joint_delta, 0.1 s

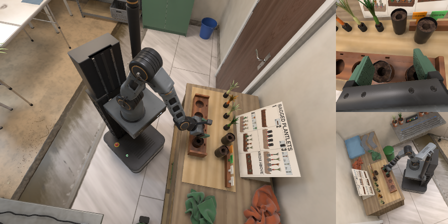R joints -15 13 136 127 33 30, 466 191 162, 57 60 -56, 72 -70 -1, 80. Torso joints 518. Base. Camera 468 -260 965, -25 41 -88, 74 67 11

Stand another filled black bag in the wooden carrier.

R514569404484477533500 B500500500
